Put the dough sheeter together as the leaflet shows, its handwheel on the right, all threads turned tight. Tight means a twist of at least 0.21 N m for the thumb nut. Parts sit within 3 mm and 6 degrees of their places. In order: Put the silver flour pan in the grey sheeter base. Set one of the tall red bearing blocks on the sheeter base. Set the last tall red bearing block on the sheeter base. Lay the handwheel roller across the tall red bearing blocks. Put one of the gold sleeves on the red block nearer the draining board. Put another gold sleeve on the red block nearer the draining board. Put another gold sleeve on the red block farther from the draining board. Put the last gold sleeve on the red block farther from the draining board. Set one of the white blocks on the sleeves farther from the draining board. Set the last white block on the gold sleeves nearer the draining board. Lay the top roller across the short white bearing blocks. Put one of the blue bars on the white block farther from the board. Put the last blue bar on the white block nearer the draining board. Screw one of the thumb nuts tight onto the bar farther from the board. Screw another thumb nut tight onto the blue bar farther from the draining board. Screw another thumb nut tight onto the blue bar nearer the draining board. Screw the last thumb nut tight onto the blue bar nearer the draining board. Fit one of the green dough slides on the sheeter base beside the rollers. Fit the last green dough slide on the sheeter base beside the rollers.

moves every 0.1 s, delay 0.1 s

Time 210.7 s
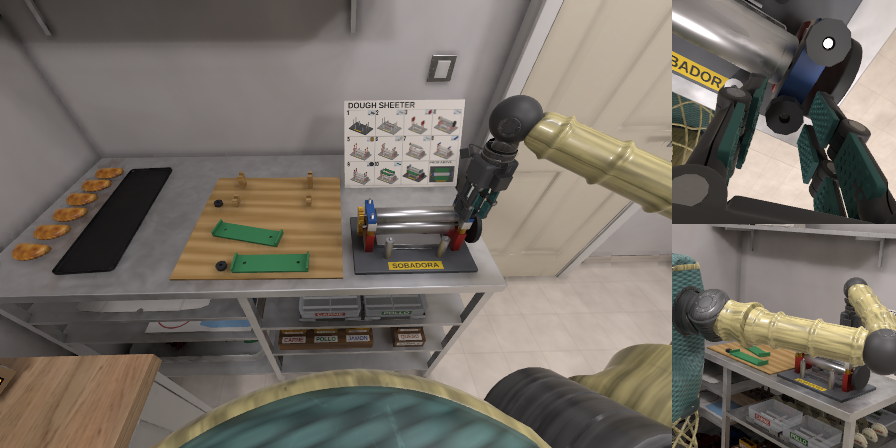C545 R587614379500600501591499542038e675579299 E481545

R499499500500451500500
R499499500500451500500
R500500499500451499500
R500500499501450499500
R499499500501450500500
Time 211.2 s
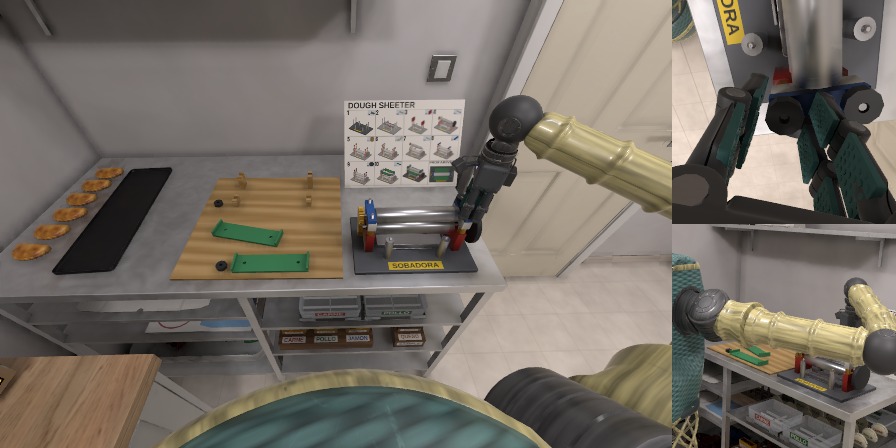C545 R587614379500600501519499598038e674579299 E481545

R499499500500451500500
R499499500500451500500
R499499499500450500500
R500500499500450499500
R500500500500451499500
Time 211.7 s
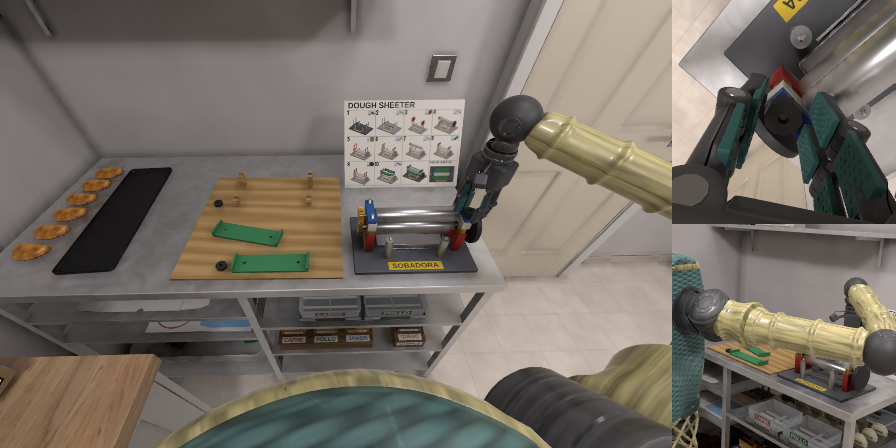C545 R587614379500600501431499572038e674579299 E481545

R499499500500451500500
R499499500500451500500
R499499499500450500500
R499499499500450500500
R499500500500451500500
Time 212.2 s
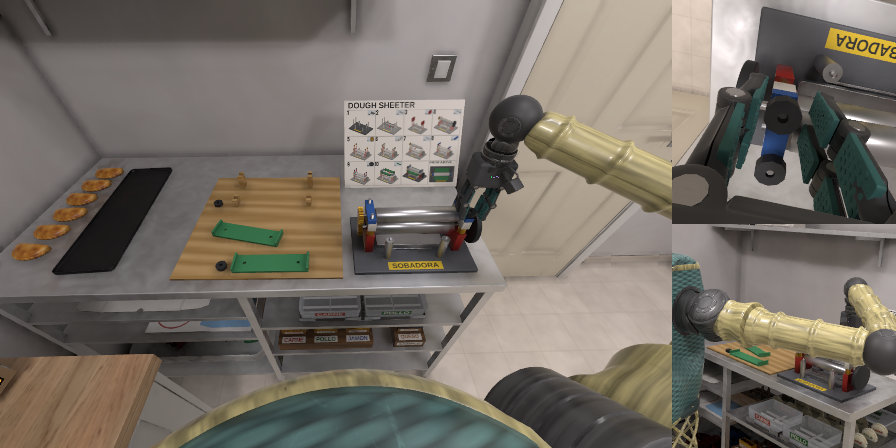C545 R587614379500600501401500486038e674579299 E481545

R500500500501451500500
R500500500501460500500
R499500499500480500500
R499499499
hold
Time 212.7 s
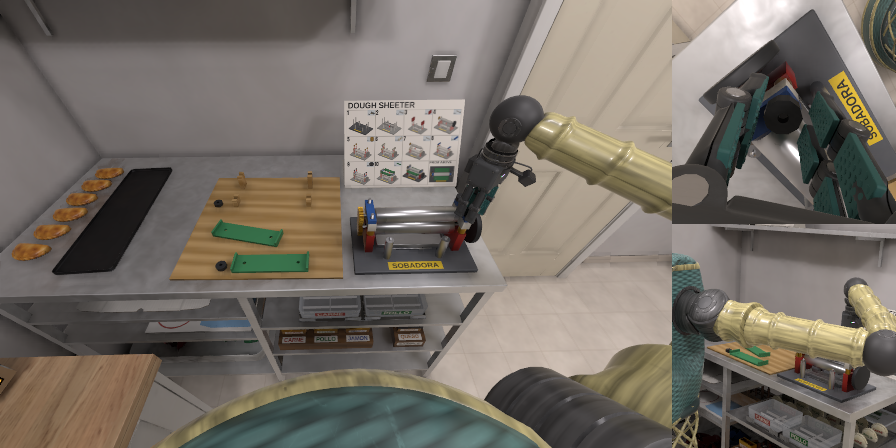C545 R587614379500600501423501436038e674580299 E481545

R500500500500500500500
hold
hold
R499499500500521500482
R499499499500542500500
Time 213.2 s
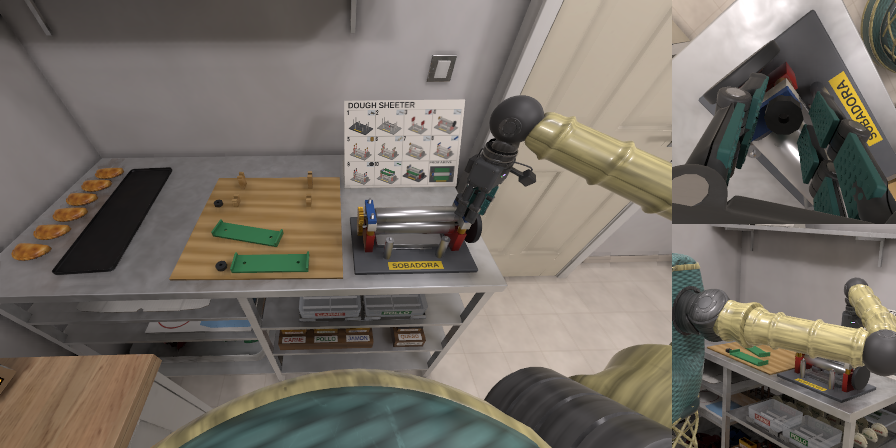C545 R587614379500600501416501446036e674580299 E481545

R499499499500549500500
R499499499500550500500
R499499499500550500500
R499499499500549500493
R499499499500549500500
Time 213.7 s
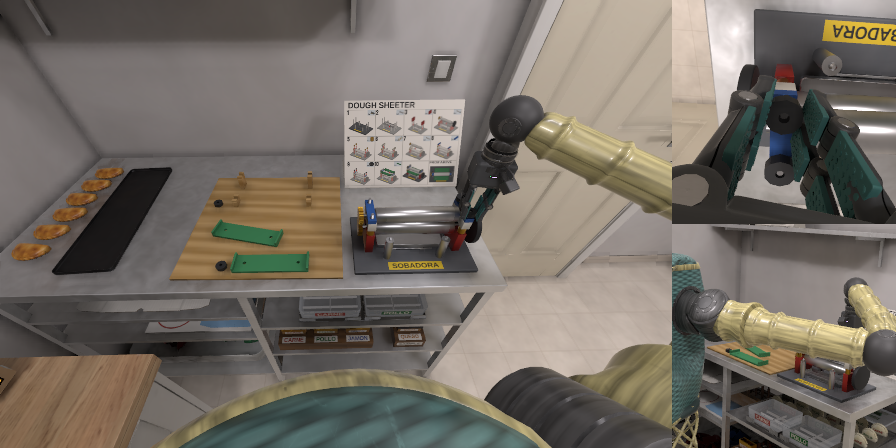C545 R587614379500600502407500537026e674580299 E481545

R499499499500550501504
R499499499500550501500
R499499499500550501500
R499499499500550501500
R499499500500549501500
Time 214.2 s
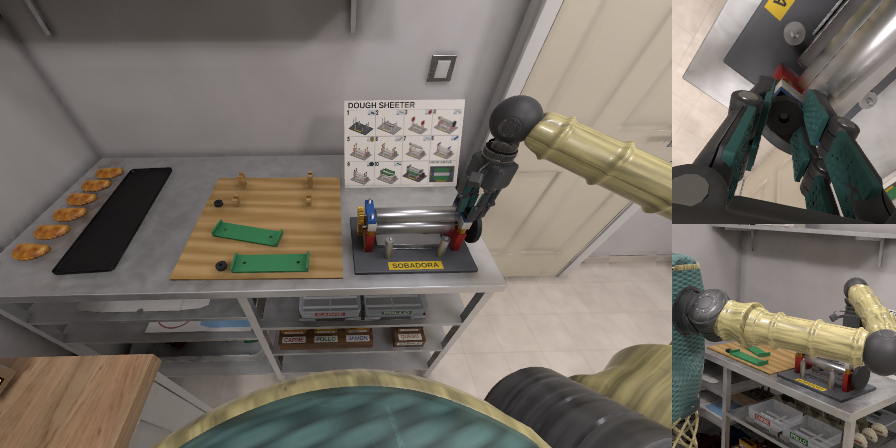C545 R587614379500600501476499597026e674580299 E481545

R499499500500549500500
R499499500500550500500
R499499500500550500500
R499499500500549501500
R499499500500549501500
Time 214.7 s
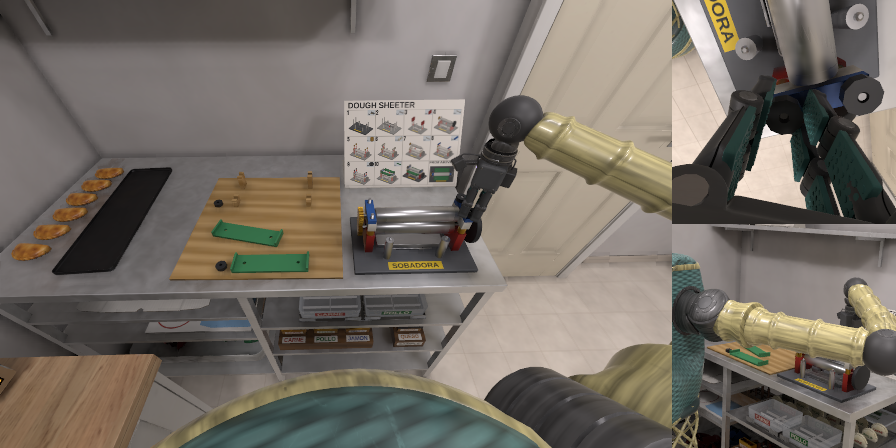C545 R587614379500600501565499576026e674579299 E481545

R499499500500550501500
R499499500500550500500
R499499500500550501500
R499499500500550501500
R499499500500549501500
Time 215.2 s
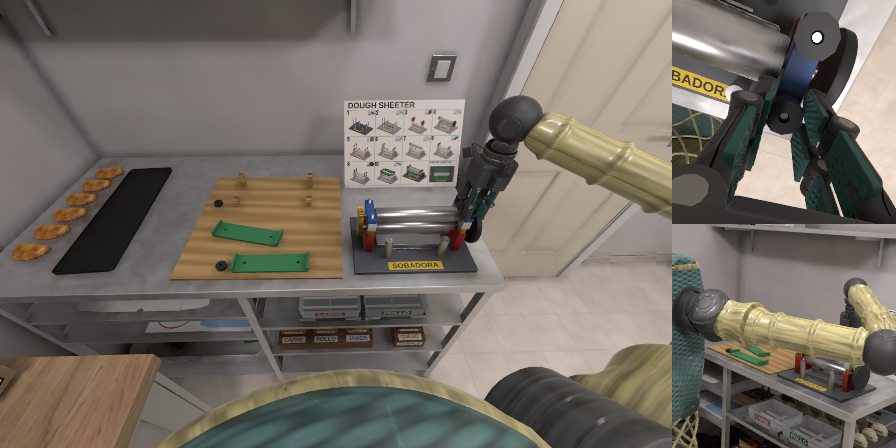C545 R587614379501600501600499492026e674579299 E481545

R499499500500549501500
R499499500500550501500
R499499500500550501500
R499499500500550501500
R499499499500550501500
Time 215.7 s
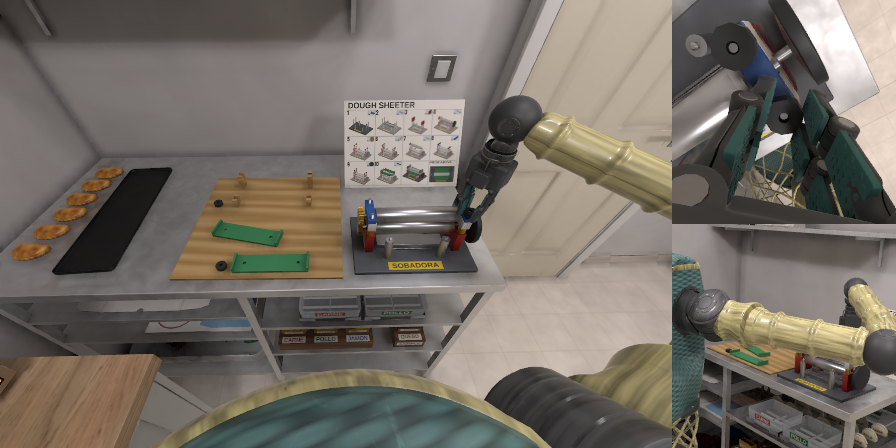C545 R587614379500600501551500414026e674579300 E481545

R499499499501549500500
R499499499500549500500
R499499499500550500500
R499499499500537500512
R499499499500499500500
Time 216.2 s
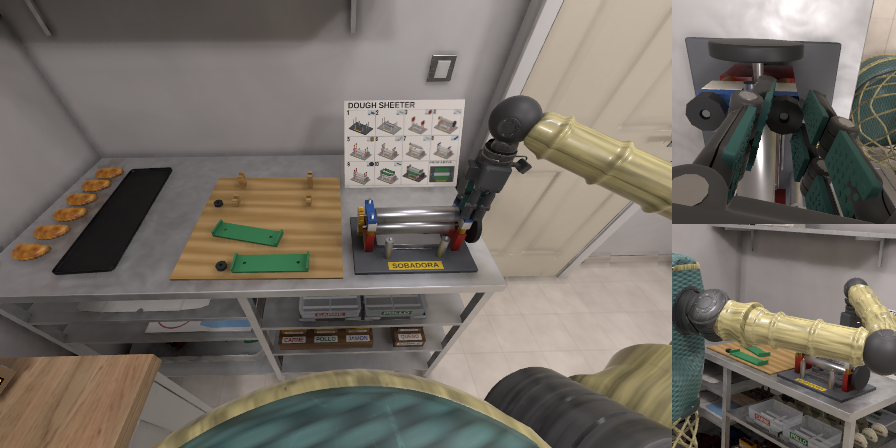C545 R587614379500600501467501405028e674579299 E481545

R499499500501466500500
R499500500500452500500
R499500499500450500500
R499500500500450500500
R500499500500451500500
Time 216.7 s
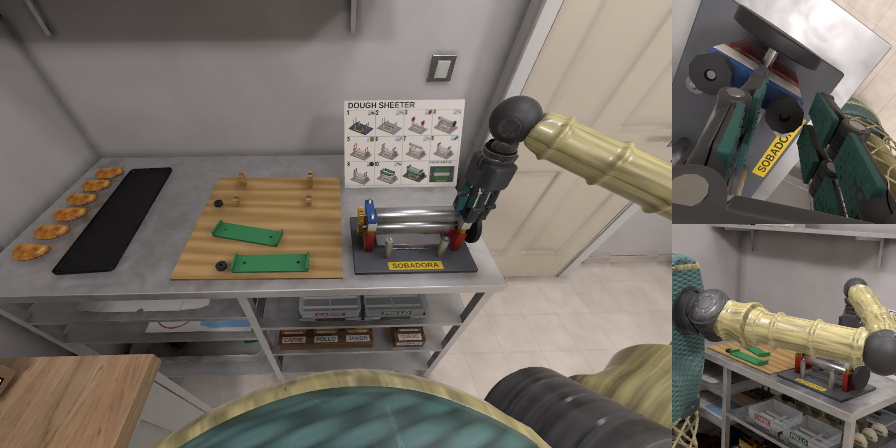C545 R587614379500600501547501412038e674580299 E481545

R500499500500451499500
R499500499500450499500
R499500499500450500500
R499499500500451500500
R500499500500451500500
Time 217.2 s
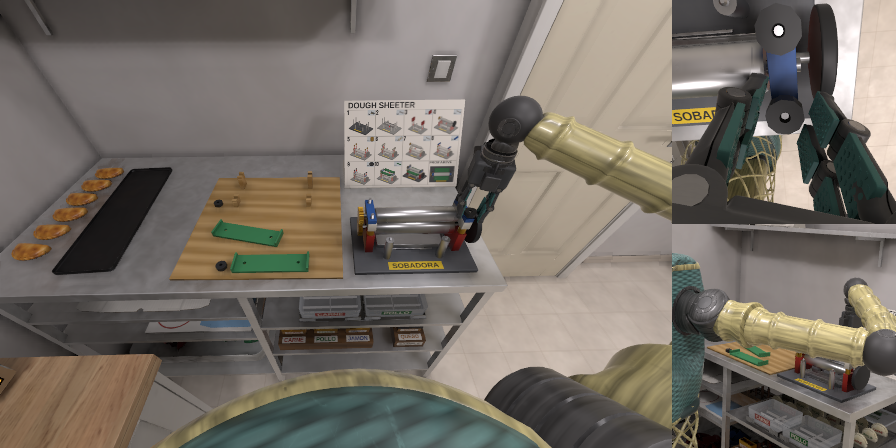C545 R587614379500600501599500486038e674579299 E481545

R499499500500450500500
R499500499500450500500
R499500499501451500500
R500499500501451500500
R500499500500450499500
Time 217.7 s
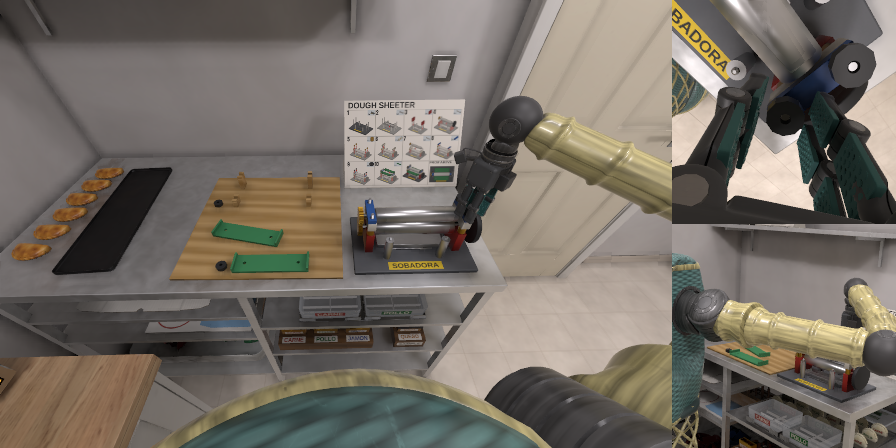C545 R587614379500600501569499572038e674580299 E481545

R499499500500450499500
R499499500500451500500
R499499499500451500500
R500500499500450500500
R499500500501450500500
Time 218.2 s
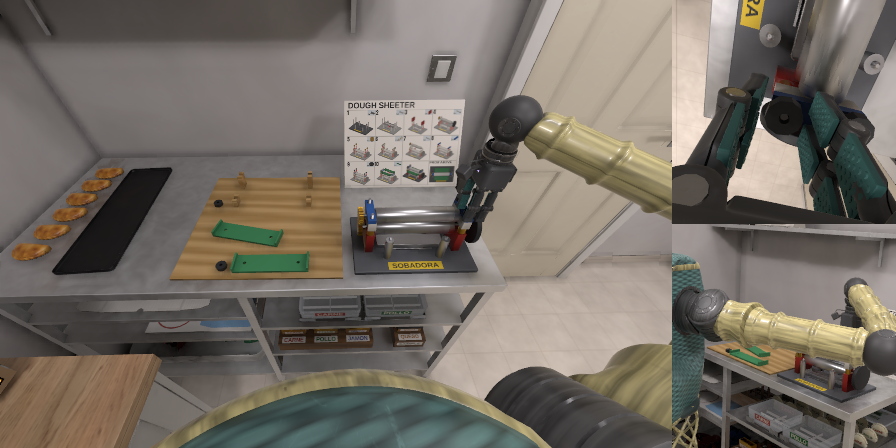C545 R587614379500600501481499598038e674580299 E481545

R499500500501451500500
R500499499500451499500
R500499499500451499500
R499499500500450500500
R499500500500450500500
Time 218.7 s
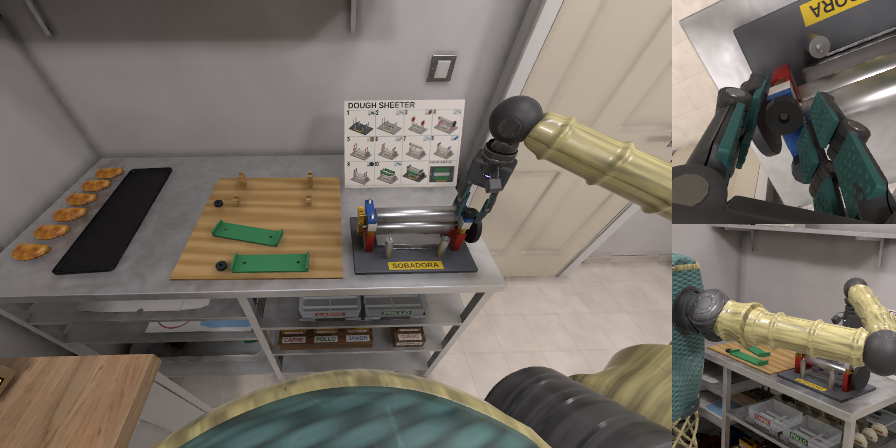C545 R587614379500600501409500542038e674580299 E481545

R499500500500451500500
R499500499500451500500
R499499499500450500500
R500499500500450500500
R500500500500460499500
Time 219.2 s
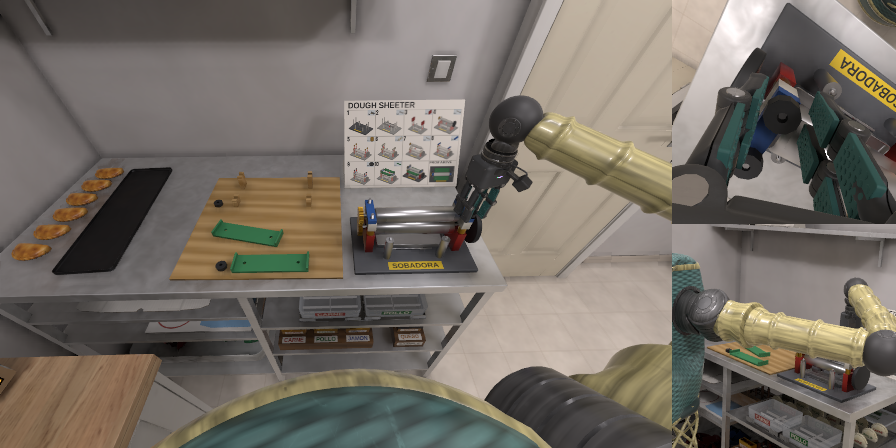C545 R587614379500600501413500451038e674580299 E481545

R499500500500480499500
R499499499500495500500
hold
hold
R499500500500521500482
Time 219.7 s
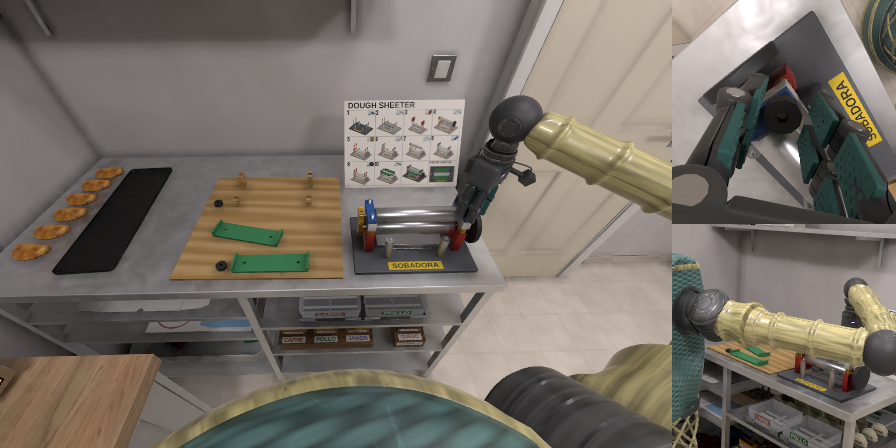C545 R587614379500600501423501436038e674580300 E481545

R499500500500542500500
R499500500500549500500
R499499499500549500500
R499499499500550500500
R499499499500550500493
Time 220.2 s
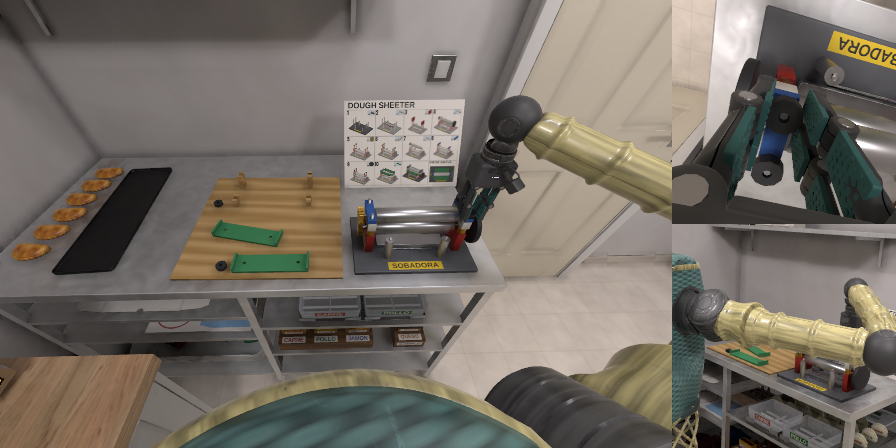C545 R587614379501600501402500519026e674580299 E481545

R499499499500549500504
R499499499500549501500
R499499499500550501500
R499499499501550500500
R499499500501550500500
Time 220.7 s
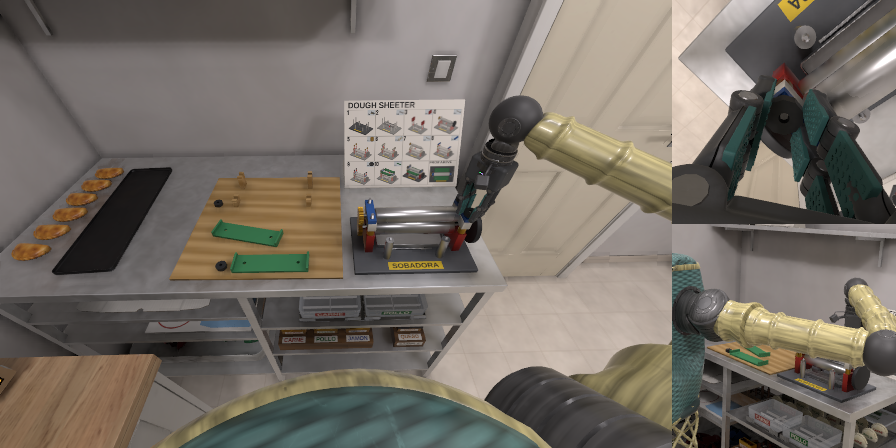C545 R587614379501600501458499591025e674580299 E481545

R499499500500549501500
R499499500500549501500
R499499499500550500500
R499499499500550500500
R499499500500550500500
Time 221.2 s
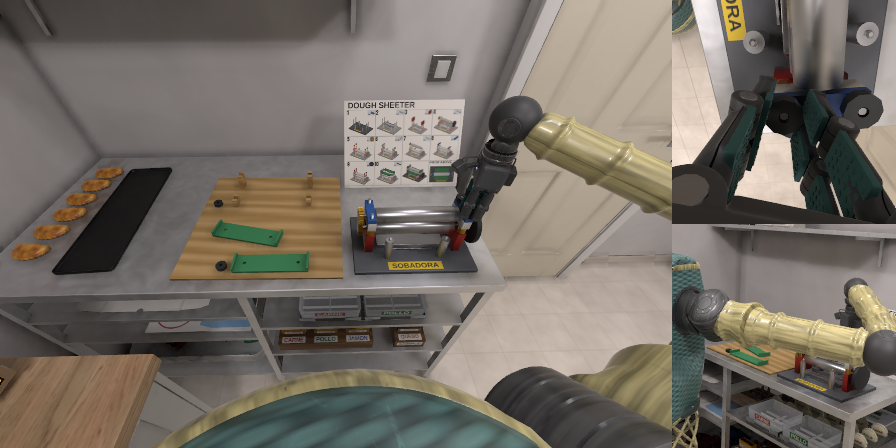C545 R587614379500600501549499587025e674580299 E481545

R499500500500549500500
R499500500500549500500
R499500500500550500500
R499500500500550500500
R499500500500550501500
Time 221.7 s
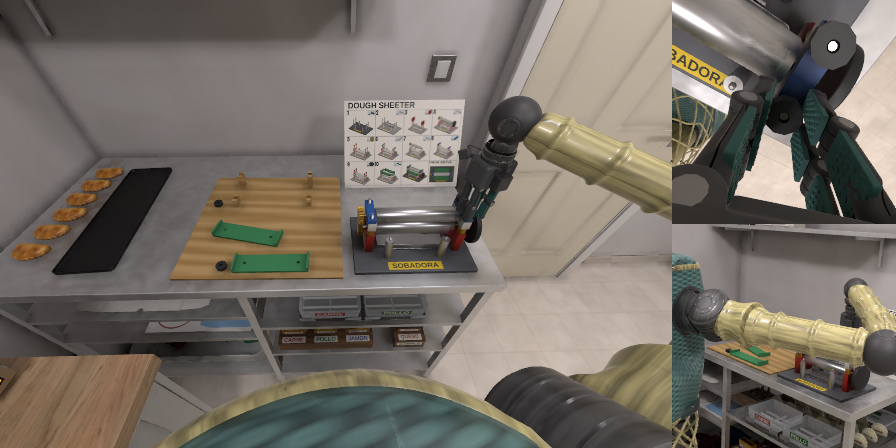C545 R587614379501600501599499511025e674580300 E481545

R499500500500550501500
R499500500500549500500
R499500500500549500500
R499500500501550501500
R499500500501550501500
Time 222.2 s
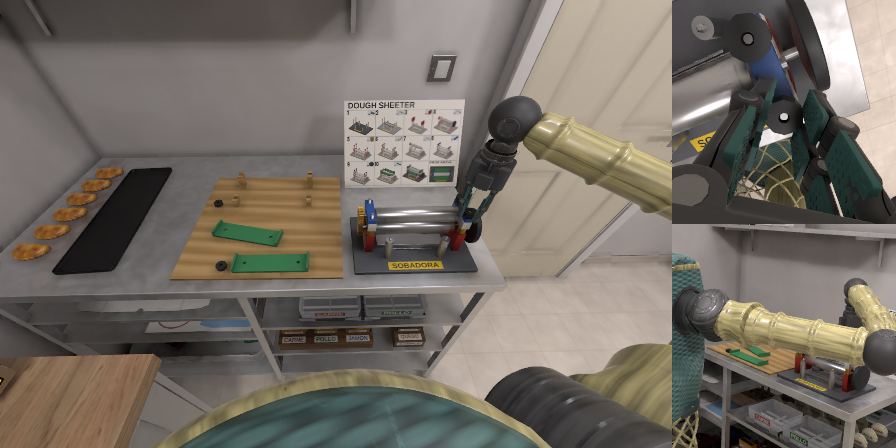C545 R587614379500600501567500426025e674580299 E481545

R499500499500549500500
R499500500500549500500
R499500500500550501500
R499500500501550501500
R499500499500537500512
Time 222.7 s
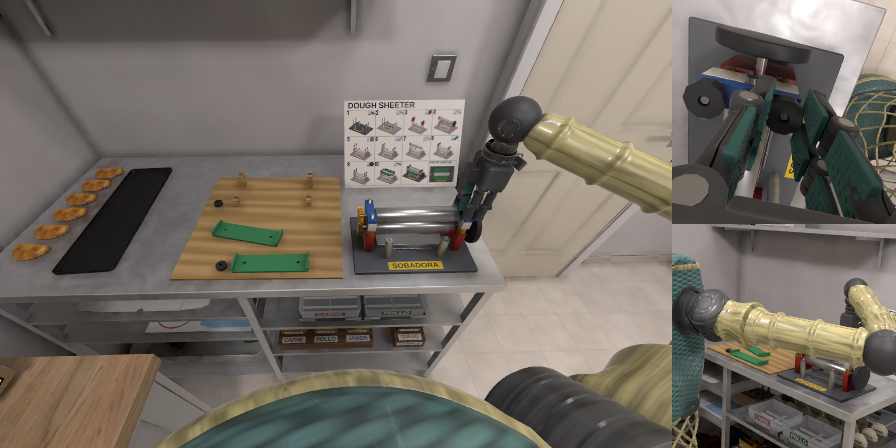C545 R587615379500600501479501402025e674580299 E481545

R499500499500499500500
R499499500501465500500
R499499500501452500500
R499499499500451500500
R499500499500451500500
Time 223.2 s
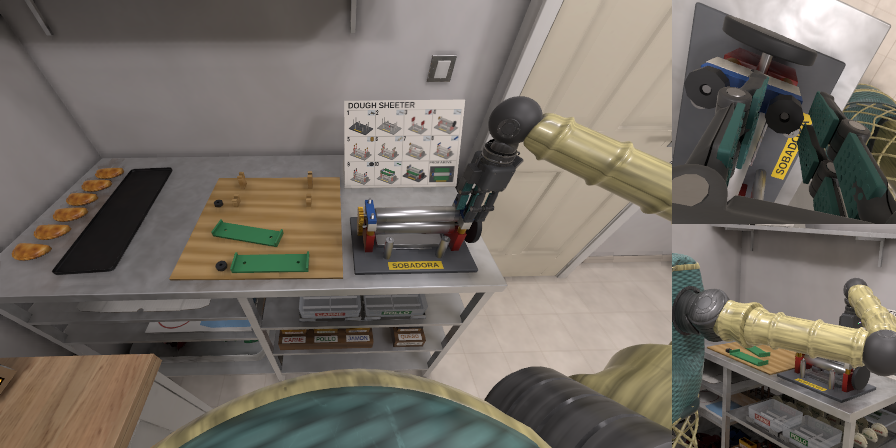C545 R587614379500600501529501404038e674580299 E481545

R500500500500450500500
R500499500500450499500
R499499500500451499500
R499500500500451500500
R500500499500450500500
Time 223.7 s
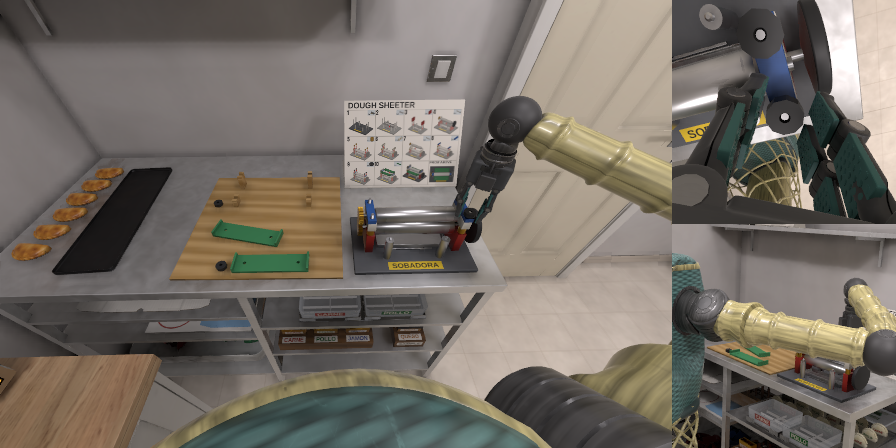C545 R587615379500600501595500468038e674580299 E481545

R500499499500450500500
R499499500500451500500
R499500500500451499500
R499500499501450499500
R499500499500450500500
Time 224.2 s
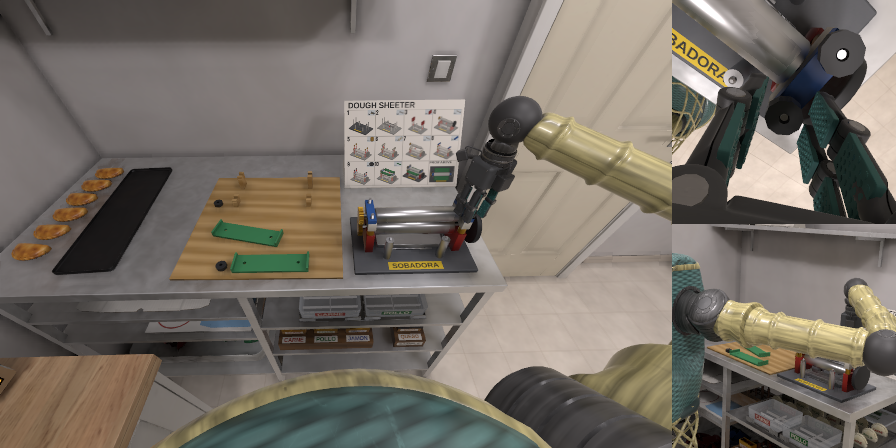C545 R587615379501600501581499559038e674580299 E481545

R500499500500451500500
R499499500500451500500
R499500499500450500500
R499500499500450500500
R500499500501451500500
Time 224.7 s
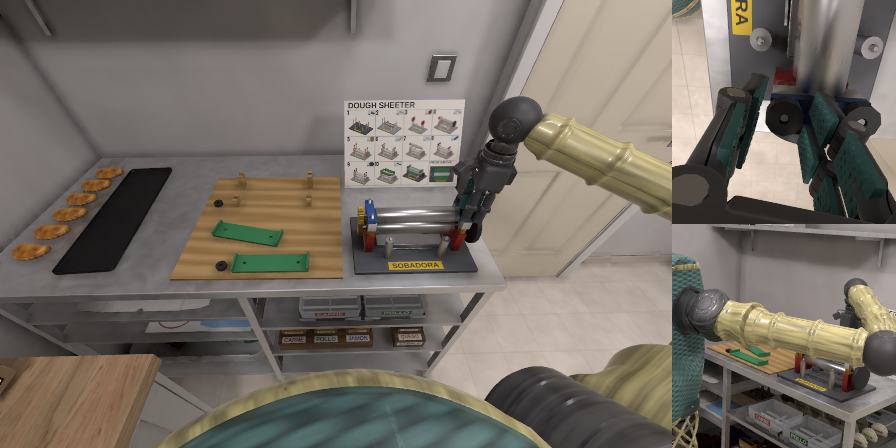C545 R587615379500600501500499600038e674580299 E481545

R500499500501451499500
R499499500500451499500
R499500500500450500500e501496500
R499500500500450500500
R500500499500451500500
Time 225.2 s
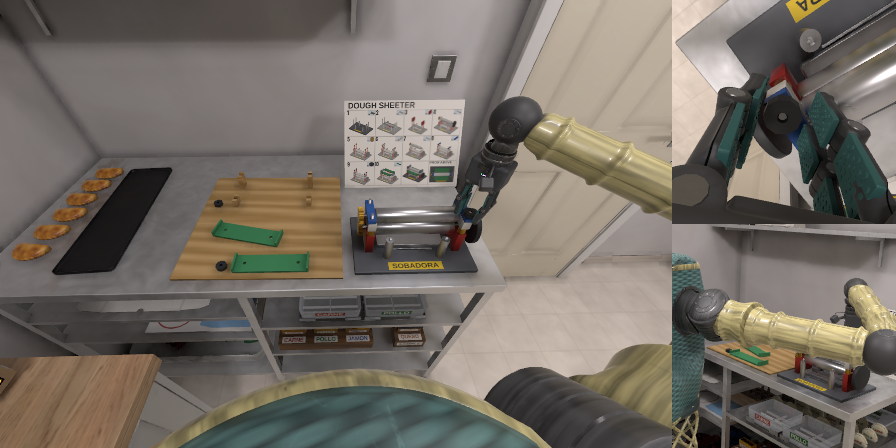C545 R587615379500600501419499558038e674579299 E481545

R499499499500451500500
R499499500500450500500
R499499500501450499500
R500500499501451499500
R500500499500451500500
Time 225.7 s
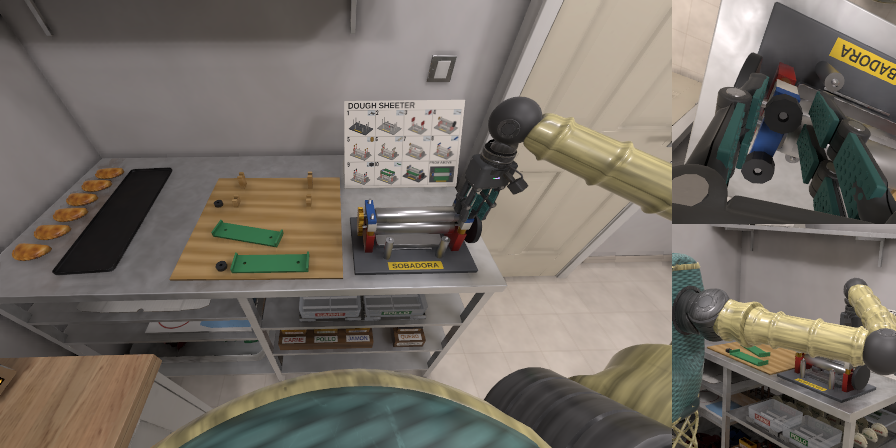C545 R587615379501600502405501468038e675579299 E481545

R499499500500460500500
R499499500500480500500
hold
hold
R499500500500520500482
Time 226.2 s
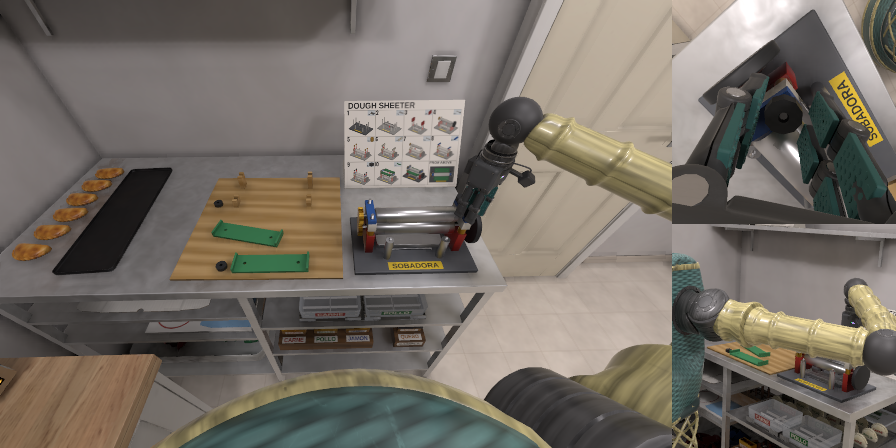C545 R587615379500600501423501436038e674580299 E481545

R499500500500540500500
R500499499500546500500
R499499499500546500500
R499499499500547500500
R499499499500547500493
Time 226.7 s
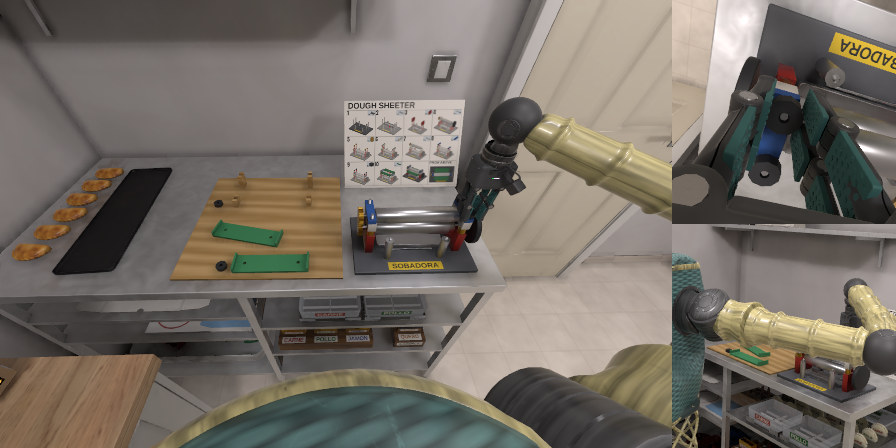C545 R587615379500600501401500514025e674579299 E481545

R499499499500546501504
R499499499500546501500
R499499499500547501500
R499499499500547501500
R499499499500547501500
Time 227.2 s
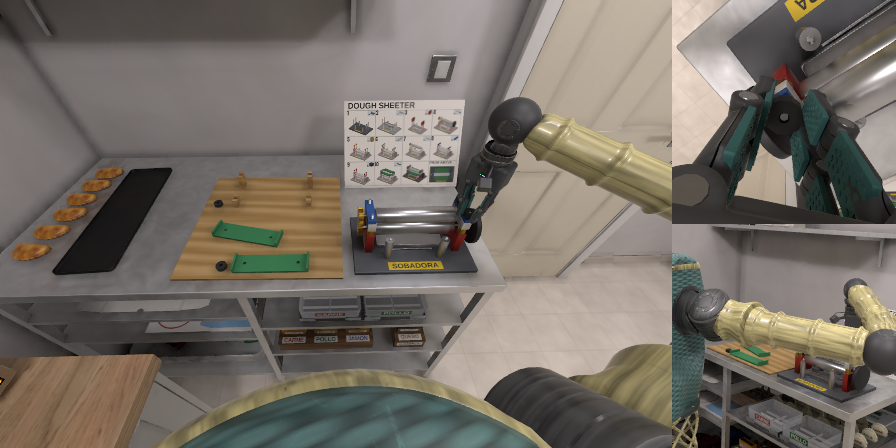C545 R587615379501600501448499586025e674579299 E481545

R499499499500547501500
R499499499500546500500
R499499499500546500500
R499499500500547500500
R499499500500547500500
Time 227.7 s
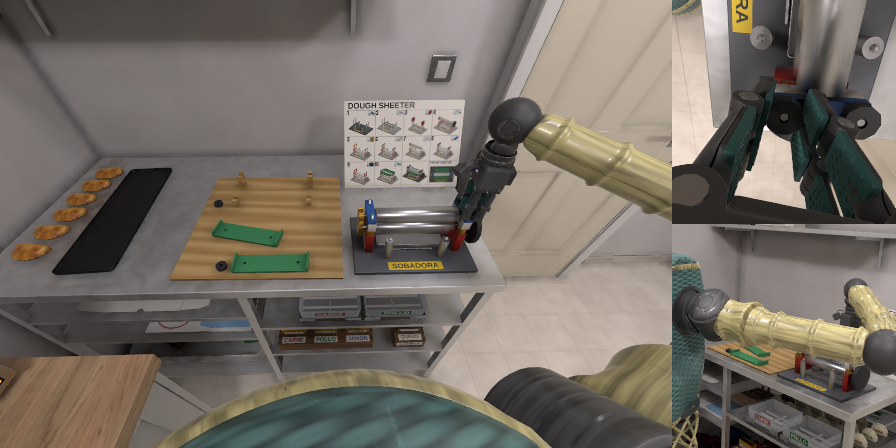C545 R587615379501600501534499594025e674579299 E481545

R499499500500547501500
R499499500500547501500
R499499500500546500500
R499499500500546500500
R499499500500547500500
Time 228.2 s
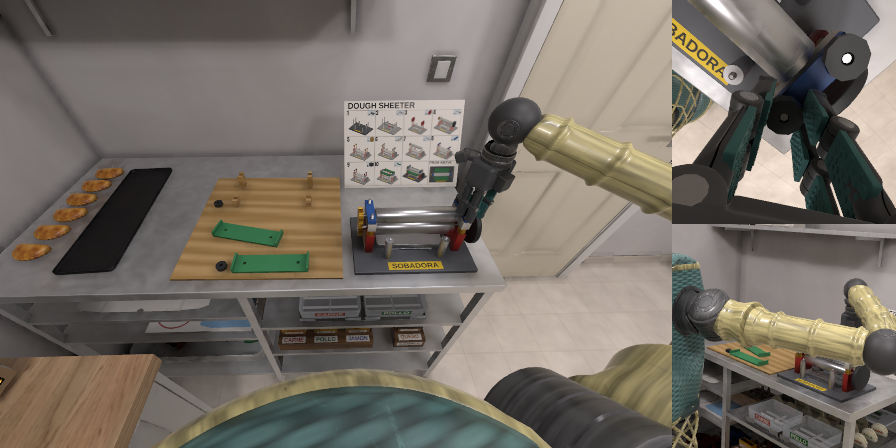C545 R587615379500600501595499533025e674579299 E481545

R499499500500547500500
R499499500500546501500
R499499500500546501500
R499499500500547500500
R499499500500545500500
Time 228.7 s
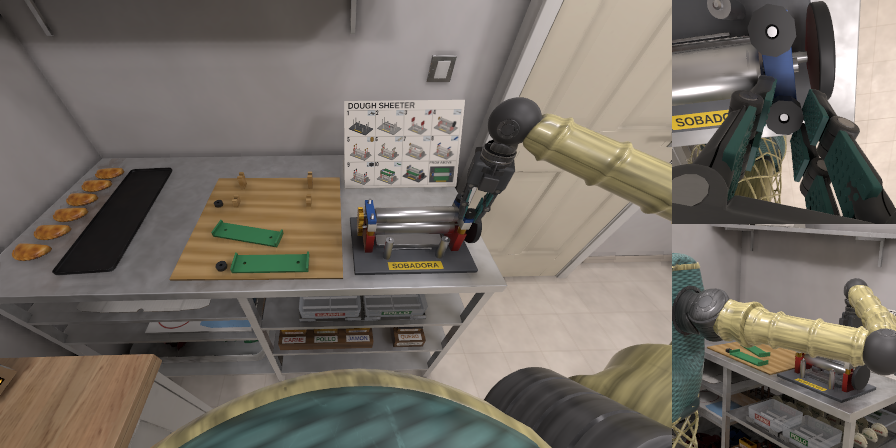C545 R587615379500600501585500447025e674579299 E481545

R499499499501536500500
R499499499501524500500
R499499499500512501500
R499499500500505501500
hold
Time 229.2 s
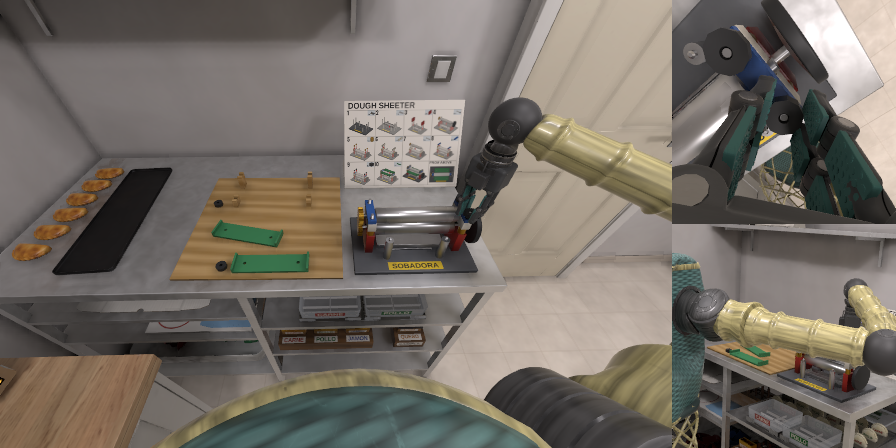C545 R587615379500600501560501420025e674580299 E481545

hold
R499499500500501500513
hold
hold
R499500499500501500500
R499495499
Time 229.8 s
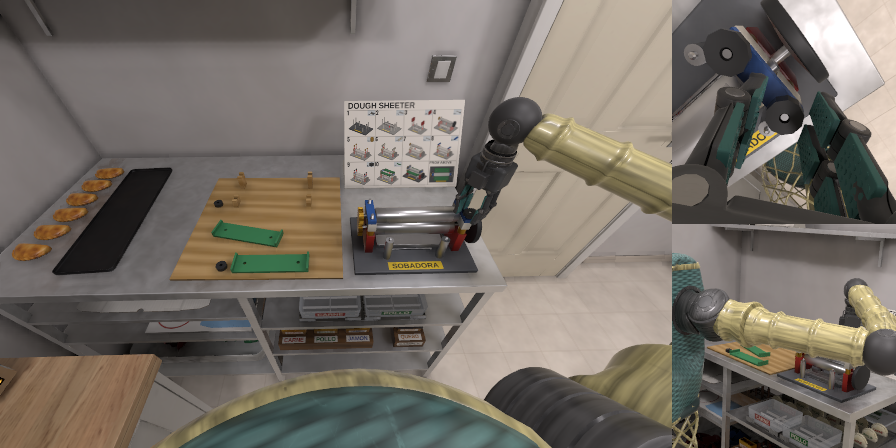C545 R587615379500600501559501419039e674580299 E481545

R499487500
R494480501500498500500
R486477503500496500500
R473480507500492500503
R458486511500487500500
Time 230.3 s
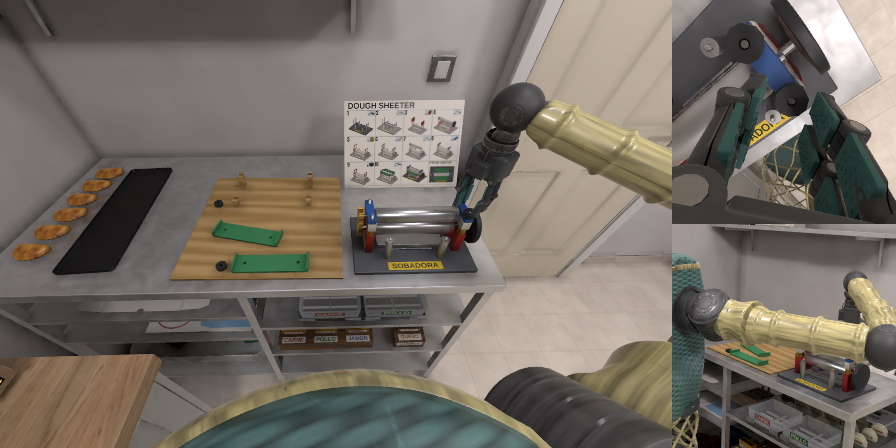C545 R582606380500600501562501422039e672572306 E481545

R447492514500484500500e476460543
R441496515500482500500
R438500515500481500500
R438502515500481501500
R438504515500481501500e459470545
